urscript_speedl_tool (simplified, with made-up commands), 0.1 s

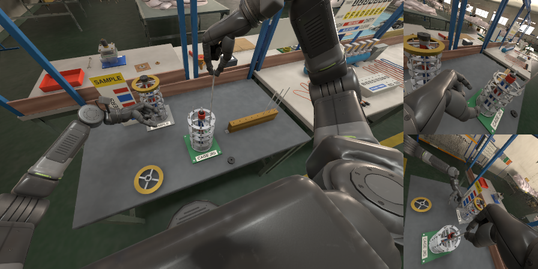R 36 211 369, -5 100 2, -94 -5 32, 0, tips 15 38 124, 16 54 126, 6 44 66, -10 41 59, -22 41 54. L -194 444 390, 81 58 -13, -15 0 -99, 29, tips 15 -16 125, 15 -76 125, 6 -44 74, -10 -40 66, -21 -39 60. Base. Head -21 54. Camera 686, 0 82 57, 100 0 0

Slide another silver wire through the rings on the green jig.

right: speedl(in_tool([0.000, 0.000, 0.000, 0.00, 0.00, 0.00]), a=5)
right: rq_move(255)
right: set_thumb([0.000, 0.000, 0.000])
right: set_index([0.000, 0.000, 0.000])
right: set_middle([0.000, 0.000, 0.000])
right: set_ring([0.000, 0.000, 0.000])
right: set_little([0.000, 0.000, 0.000])
left: speedl(in_tool([0.000, 0.000, 0.000, 0.00, 0.00, 0.00]), a=5)
left: rq_move(179)
left: set_thumb([0.000, 0.000, 0.000])
left: set_index([0.000, 0.000, 0.000])
left: set_middle([0.000, 0.000, 0.000])
left: set_ring([0.000, 0.000, 0.000])
left: set_little([0.000, 0.000, 0.000])
set_base([0.000, 0.000, 0.00])
set_head([0.00, 0.00])
